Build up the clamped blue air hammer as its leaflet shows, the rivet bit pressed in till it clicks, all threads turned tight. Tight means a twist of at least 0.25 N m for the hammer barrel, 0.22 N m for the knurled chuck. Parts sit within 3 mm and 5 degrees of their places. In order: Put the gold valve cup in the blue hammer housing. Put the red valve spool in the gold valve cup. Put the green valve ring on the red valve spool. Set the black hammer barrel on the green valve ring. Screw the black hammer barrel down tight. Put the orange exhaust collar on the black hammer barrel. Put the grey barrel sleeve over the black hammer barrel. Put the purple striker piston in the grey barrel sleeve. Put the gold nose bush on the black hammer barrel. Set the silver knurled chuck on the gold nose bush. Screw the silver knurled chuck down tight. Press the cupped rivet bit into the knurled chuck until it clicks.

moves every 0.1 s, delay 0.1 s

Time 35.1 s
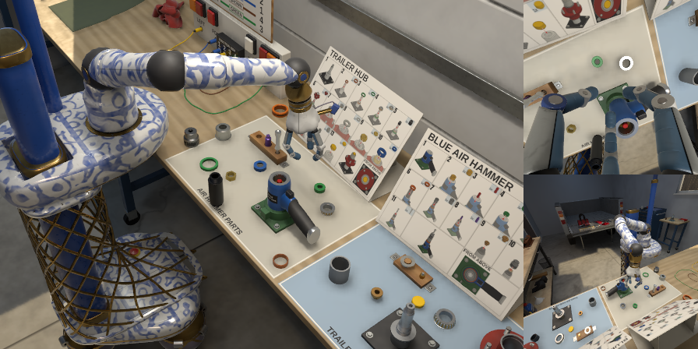C543 R528764560517598495474499404046t500469646i527515647m474515646e444679530

R518546512503501508500
R514546510503501511500
R511543508502502510500
R507535505501502507500
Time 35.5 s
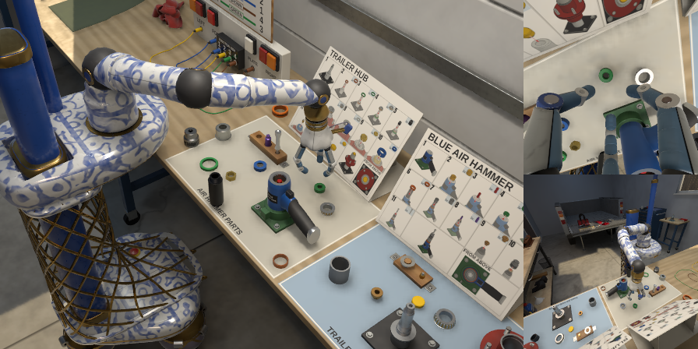C543 R536783565505600499472500404053t500466646i530517647m470517646e458696537

R505526504501501504500
R503514502
R501505501
hold
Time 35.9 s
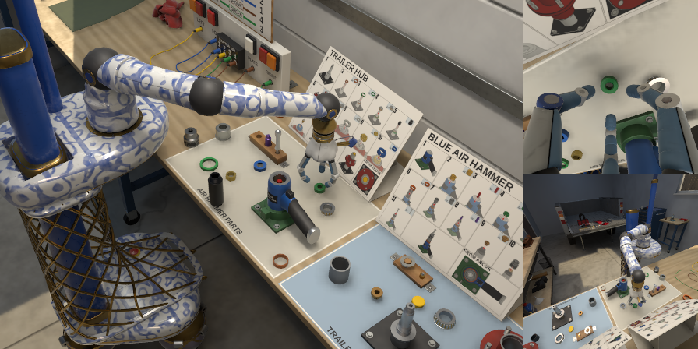C543 R538792567499600500471500404053t500466646i530517647m470517646e463706543

hold
hold
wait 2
R502510501
R504520503
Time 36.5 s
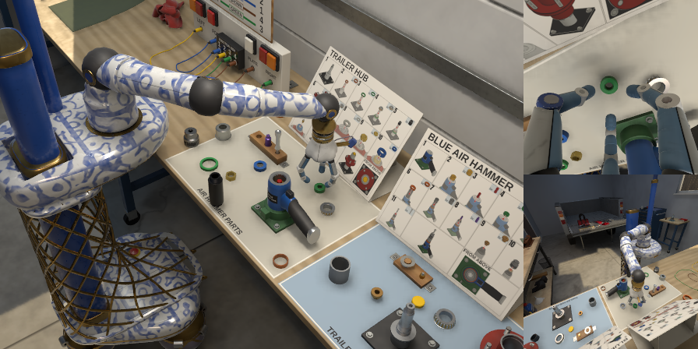C543 R538793567500600500471500404053t500466646i530517647m470517646e463706543

R504523503
R502520501
R500511500
hold
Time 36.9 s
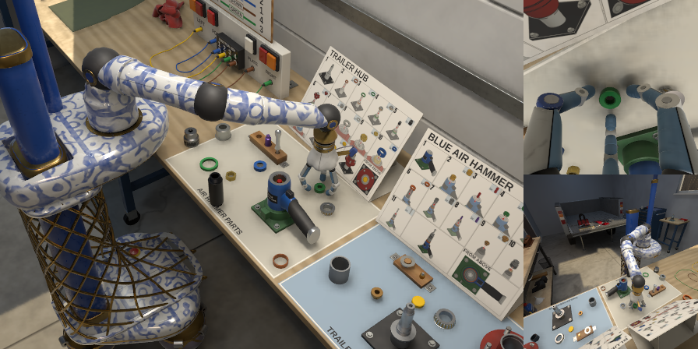C543 R539802568499600500471500404053t500466646i530517647m470517646e465712546

R500500500
R500500500
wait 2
Rt500502500i497498500m502499500
Rt500508500i492496500m506496500
Rt500512500i489494500m509494500
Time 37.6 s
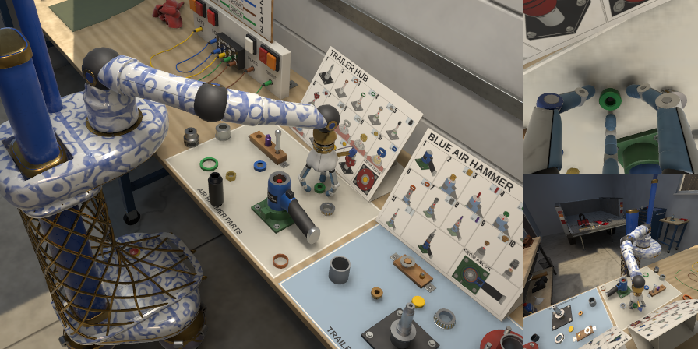C543 R539802568500600500471500404052t500466646i530517647m470517646e465712546

Rt500512500i489494500m509494500
Rt500507500i495497499m510494500
Rt500505500i495497499m504498500
Rt500503499i495497498m503499499
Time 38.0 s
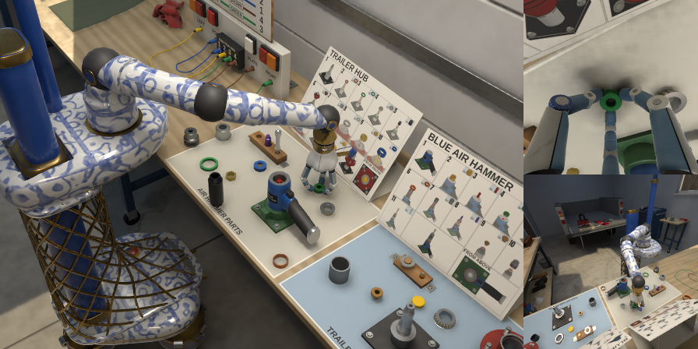C543 R539802568500600500471500404031t500477647i520512647m479512647e465712546

Rt500506497i490494496m507496496
Rt500510495i486492493m512493494
Rm512493494
hold
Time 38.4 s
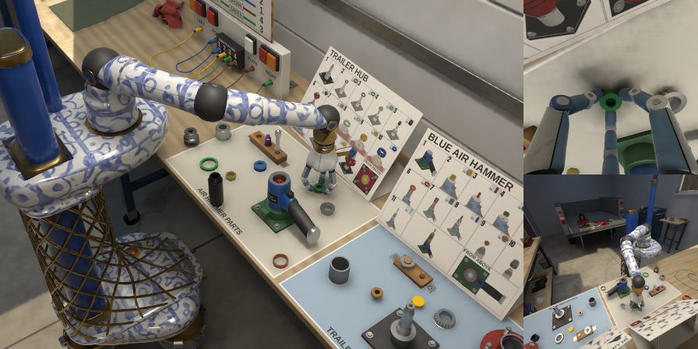C543 R539802568500600500471500404029t500478646i519511647m480512646e465712546

hold
R499488499
R498476498500501500500
R492468495
